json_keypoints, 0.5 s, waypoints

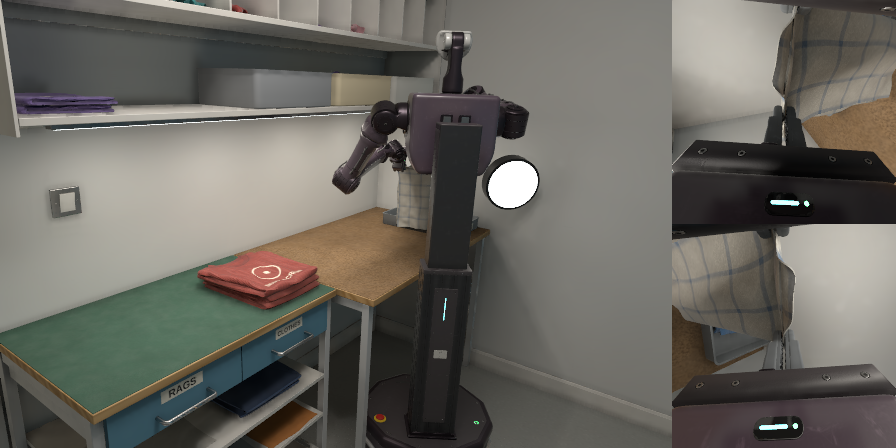R 589 -22 1133, 81 -31 -50, 47 -18 86, 3. L 629 85 1134, 81 -30 -50, -46 18 -87, 4. Base. Camera -1729 349 1517, 96 2 -28, 3 -100 3
{"right": {"points": [491.8, 14.8, 1193.3, 583.4, -19.8, 1123.1, 594.4, -24.0, 1143.2]}, "left": {"points": [531.0, 120.9, 1194.1, 623.0, 86.8, 1123.9, 634.2, 82.5, 1144.8]}, "base": [0.0, 0.0, 0.000]}

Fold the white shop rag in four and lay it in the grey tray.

{"right": {"points": [491.5, 14.6, 1177.3, 583.5, -20.2, 1107.8, 593.5, -24.1, 1126.3]}, "left": {"points": [530.8, 120.9, 1177.6, 623.1, 86.9, 1107.9, 633.9, 82.6, 1128.1]}, "base": [0.0, 0.1, 0.000]}
